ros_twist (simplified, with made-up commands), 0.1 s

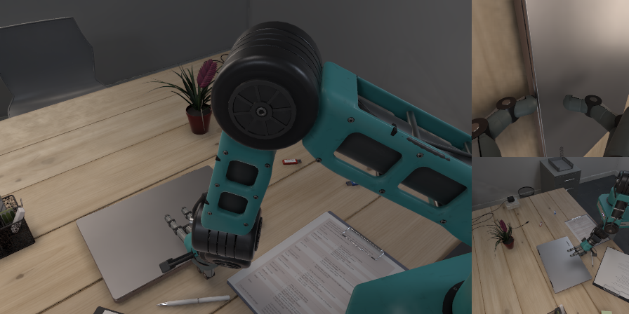R 375 374 21, 58 19 -79, 75 24 61, 23, tips 0 -20 109, 19 85 110, 0 18 109, -19 85 110. Camera -127 442 676, 74 -23 -63, -29 -96 1

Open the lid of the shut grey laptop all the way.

twist: {linear: {x: 0.000, y: 0.000, z: 0.000}, angular: {x: 0.00, y: 0.00, z: 0.00}}
gripper: {position: 0.020}
thumb: {thumb_x: 0.000, thumb_y: 0.010, thumb_z: -0.007}
index: {index_x: 0.000, index_y: 0.000, index_z: 0.000}
middle: {middle_x: 0.000, middle_y: 0.000, middle_z: 0.000}
ring: {ring_x: 0.000, ring_y: 0.000, ring_z: 0.000}
